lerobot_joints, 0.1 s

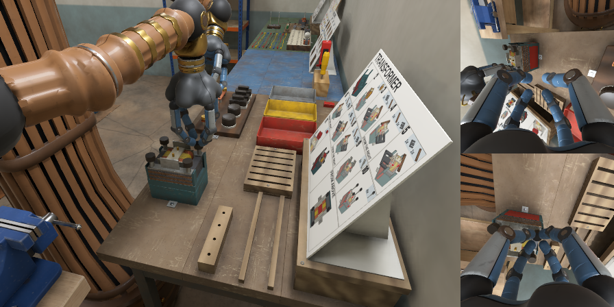R joints 33 67 -97 120 66 -96 117, 508 -21 162, 0 -1 -100, 87 -49 1, 18, tips 0 -19 178, 18 0 178, 0 19 178, -18 0 178. L joints 89 71 -112 134 92 -54 -2, 441 173 206, 6 -70 -71, -75 44 -50, 35, tips 0 28 179, 27 0 179, 0 -28 179, -28 0 178. Torso joints 471. Base. Camera 787 -573 542, -27 77 -58, 95 32 0
{"right_j1.pos": 33.3, "right_j2.pos": 66.8, "right_j3.pos": -96.7, "right_j4.pos": 120.5, "right_j5.pos": 66.2, "right_j6.pos": -96.4, "right_j7.pos": 116.7, "right_grip.pos": 9, "right_thumb_x.pos": 0.0, "right_thumb_y.pos": -19.1, "right_thumb_z.pos": 178.2, "right_index_x.pos": 18.3, "right_index_y.pos": 0.1, "right_index_z.pos": 178.2, "right_middle_x.pos": 0.2, "right_middle_y.pos": 18.6, "right_middle_z.pos": 178.2, "right_ring_x.pos": -18.4, "right_ring_y.pos": 0.0, "right_ring_z.pos": 178.2, "left_j1.pos": 89.2, "left_j2.pos": 71.1, "left_j3.pos": -112.1, "left_j4.pos": 134.2, "left_j5.pos": 92.2, "left_j6.pos": -53.8, "left_j7.pos": -1.9, "left_grip.pos": 18, "left_thumb_x.pos": 0.0, "left_thumb_y.pos": 27.5, "left_thumb_z.pos": 178.7, "left_index_x.pos": 26.9, "left_index_y.pos": -0.2, "left_index_z.pos": 178.5, "left_middle_x.pos": -0.1, "left_middle_y.pos": -27.6, "left_middle_z.pos": 178.6, "left_ring_x.pos": -27.6, "left_ring_y.pos": 0.1, "left_ring_z.pos": 178.4, "t1.pos": 471.4, "forward.pos": 0.0, "left.pos": 0.0, "turn_left.pos": 0.0}

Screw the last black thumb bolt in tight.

{"right_j1.pos": 33.2, "right_j2.pos": 70.1, "right_j3.pos": -98.9, "right_j4.pos": 120.4, "right_j5.pos": 68.4, "right_j6.pos": -92.5, "right_j7.pos": 93.3, "right_grip.pos": 11, "right_thumb_x.pos": 0.0, "right_thumb_y.pos": -20.0, "right_thumb_z.pos": 178.5, "right_index_x.pos": 20.7, "right_index_y.pos": -0.2, "right_index_z.pos": 179.2, "right_middle_x.pos": 0.3, "right_middle_y.pos": 20.1, "right_middle_z.pos": 178.7, "right_ring_x.pos": -19.7, "right_ring_y.pos": 0.1, "right_ring_z.pos": 178.7, "left_j1.pos": 89.1, "left_j2.pos": 71.1, "left_j3.pos": -112.1, "left_j4.pos": 134.2, "left_j5.pos": 92.2, "left_j6.pos": -53.7, "left_j7.pos": -1.8, "left_grip.pos": 18, "left_thumb_x.pos": 0.0, "left_thumb_y.pos": 27.3, "left_thumb_z.pos": 178.8, "left_index_x.pos": 27.7, "left_index_y.pos": 0.1, "left_index_z.pos": 178.8, "left_middle_x.pos": 0.2, "left_middle_y.pos": -27.6, "left_middle_z.pos": 178.6, "left_ring_x.pos": -27.3, "left_ring_y.pos": -0.1, "left_ring_z.pos": 178.7, "t1.pos": 471.5, "forward.pos": 0.1, "left.pos": 0.0, "turn_left.pos": 0.0}
